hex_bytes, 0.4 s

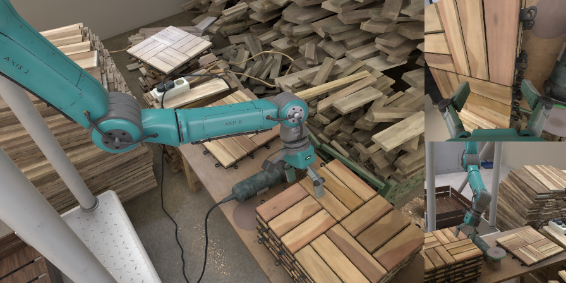R 201 729 473, 23 90 -37, -48 44 76, 96. Camera 882, -5 74 67, 100 7 0

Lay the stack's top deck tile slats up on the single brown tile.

7FA93E931800800800000
